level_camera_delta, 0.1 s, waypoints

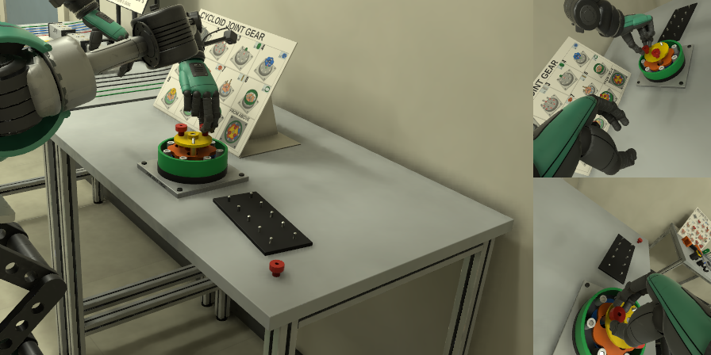R -100 506 1374, 0 100 0, 41 0 -91, 18, tips 16 30 125, 25 63 126, 6 64 125, -10 43 56, -22 42 51. L -339 447 1547, 0 100 0, -100 0 10, 36, tips 15 -21 125, 24 -72 126, 6 -72 125, -10 -40 66, -21 -39 59. Base. Camera 1469, 3 41 91, 100 -7 0

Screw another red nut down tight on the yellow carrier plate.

R500500499500489500498t500499500i500501500m500501500r500500500l501499500 L499500500500501500501t500500500i500500500m500500500r500500500l500500500 B500500500
